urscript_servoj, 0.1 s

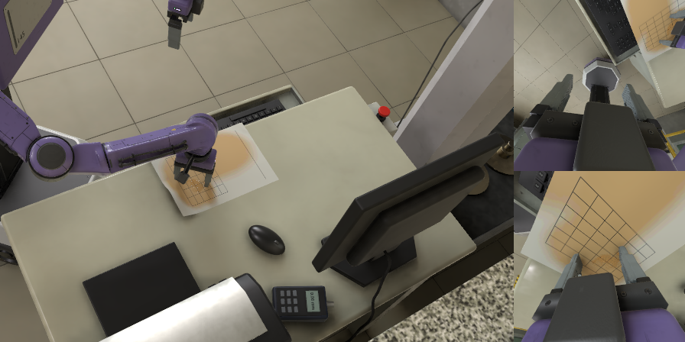R joints 65 22 111 66 30 110 89, 600 -136 13, 0 1 -100, 100 9 0, 70. L joints 160 5 27 100 7 -76 52, 467 105 277, 0 0 -100, 0 -100 0, 94. Torso joints 723. Camera 729 -918 1325, 2 55 -84, 95 25 18
servoj([1.1330, 0.3915, 1.9425, 1.1596, 0.5162, 1.9155, 1.5557]) # right
rq_move(65) # right
servoj([2.7904, 0.0884, 0.4734, 1.7445, 0.1175, -1.3341, 0.9108]) # left
rq_move(0) # left
set_torso([0.723])

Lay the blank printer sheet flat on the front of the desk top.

servoj([1.1261, 0.4356, 1.9508, 1.1285, 0.5358, 1.8854, 1.5001]) # right
rq_move(64) # right
servoj([2.7841, 0.0837, 0.4743, 1.7351, 0.1200, -1.3390, 0.9128]) # left
